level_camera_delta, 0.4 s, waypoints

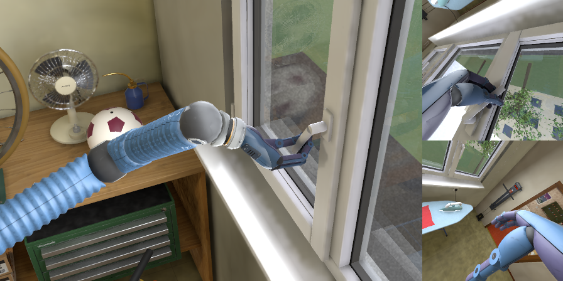R -461 547 336, 0 100 0, 70 0 -71, 116, tips 15 -27 139, 23 111 142, 6 111 142, -11 111 137. L 158 751 949, 84 8 54, -40 -60 70, 0, tips 17 -41 145, 21 -57 142, 5 -49 139, -11 -50 137. Camera 2275, -3 62 78, 100 5 0

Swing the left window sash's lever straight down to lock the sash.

R501501499500500500500 L513514476467504489500t500476494i499520491m500504499r500502499
